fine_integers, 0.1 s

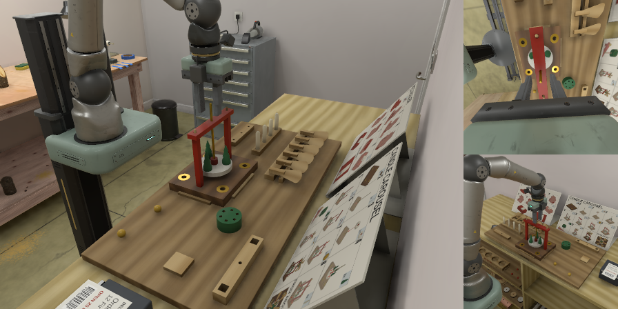R 479 -28 1079, 1 2 -100, 100 -3 1, 37. Base. Camera 903 -687 1381, -42 77 -48, 88 48 -1
47887,-2752,107874,-22404,-21845,-338,3660,0,0,0

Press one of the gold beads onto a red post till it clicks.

47438,-6504,108875,-23461,-20592,-331,3660,-1,19,0
